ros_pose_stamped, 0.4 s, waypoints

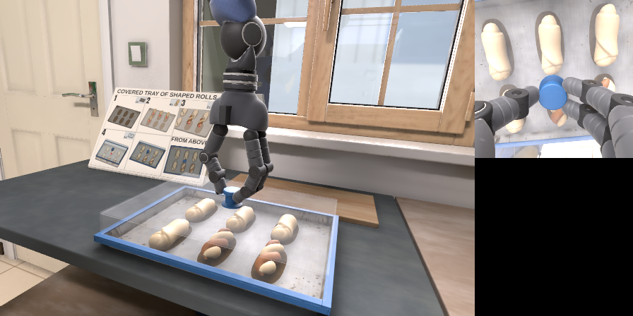R 308 -866 101, 0 1 -100, -76 -64 -1, 26, tips 0 -28 176, 15 20 178, -15 20 178. Base. Camera -160 -711 281, 92 -31 -24, -31 -95 5
pose: {position: {x: 0.3084, y: -0.8661, z: 0.1012}, orientation: {x: -0.907, y: 0.422, z: 0.002, w: 0.004}}
gripper: {position: 0.0258}
thumb: {thumb_x: 0.0000, thumb_y: -0.0284, thumb_z: 0.1761}
index: {index_x: 0.0152, index_y: 0.0195, index_z: 0.1780}
middle: {middle_x: -0.0152, middle_y: 0.0205, middle_z: 0.1777}
base: {forward: 0.0000, left: 0.0000, turn_left: 0.000}

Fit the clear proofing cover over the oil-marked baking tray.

pose: {position: {x: 0.3077, y: -0.8661, z: 0.1059}, orientation: {x: -0.907, y: 0.422, z: 0.003, w: 0.004}}
gripper: {position: 0.0403}
thumb: {thumb_x: 0.0000, thumb_y: -0.0386, thumb_z: 0.1762}
index: {index_x: 0.0152, index_y: 0.0319, index_z: 0.1780}
middle: {middle_x: -0.0152, middle_y: 0.0324, middle_z: 0.1777}
base: {forward: 0.0001, left: 0.0000, turn_left: 0.000}
